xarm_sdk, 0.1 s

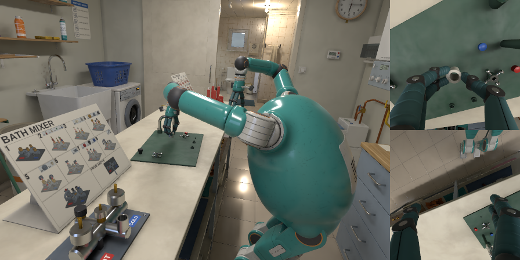R 345 -239 201, 0 -1 -100, 4 100 -1, 126, tips 0 -75 146, 12 74 147, -12 74 147. L 603 9 65, 0 3 -100, 2 -100 -3, 19, tips 0 18 145, 12 -17 147, -12 -18 146. Base. Camera -151 974 501, 50 -80 -33, -84 -54 5
right.set_servo_cartesian([344.8, -238.6, 201.2, -179.3, 0.2, 177.9])
right.set_gripper_position(850)
right.move_thumb(0.0, -74.9, 145.6)
right.move_index(11.5, 73.6, 146.7)
right.move_middle(-11.5, 73.6, 146.7)
left.set_servo_cartesian([602.6, 9.3, 64.7, -178.3, -0.2, 1.2])
left.set_gripper_position(128)
left.move_thumb(0.0, 18.5, 145.3)
left.move_index(11.5, -17.3, 146.5)
left.move_middle(-11.5, -18.0, 146.4)
base.move(0.0, 0.0, 0.0)

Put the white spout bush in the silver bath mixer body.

left.set_servo_cartesian([602.0, 8.4, 77.7, -178.3, -0.2, 1.2])
left.set_gripper_position(29)
left.move_thumb(0.0, 2.4, 138.9)
left.move_index(11.5, -3.3, 141.6)
left.move_middle(-11.5, -6.5, 142.7)
base.move(0.0, -0.1, 0.0)
